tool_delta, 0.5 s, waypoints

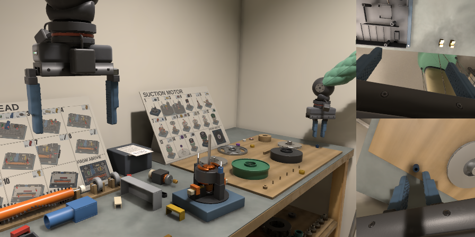R 626 315 1327, 0 100 0, -100 0 -3, 24. L -162 97 490, 0 100 0, 79 0 62, 110. Base. Camera 1204, 0 18 98, 100 -1 0

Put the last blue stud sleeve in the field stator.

R502501543 L500500500 B500500500
